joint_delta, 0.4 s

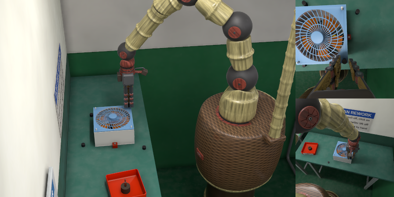R joints 43 12 37 95 0 35 -27, 412 -352 120, 0 0 -100, -27 -96 0, 26. Torso joints 250. Base. Camera 962 1227 1344, -31 -75 -59, -92 38 0

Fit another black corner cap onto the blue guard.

R497502481482500535503503 B500500500
